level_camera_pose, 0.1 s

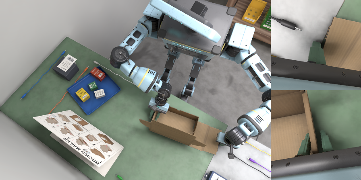R 54 1206 356, -29 84 -47, -92 -11 37, 25. L 438 1220 198, 0 100 -1, -92 1 38, 0. Base. Camera 1232, -4 91 41, 100 5 0
R513802339471584453408489537025 L609805299500600499408501538000 B500500500

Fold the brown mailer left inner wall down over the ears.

R513804339470583452408489538025 L608805300500600499408501538000
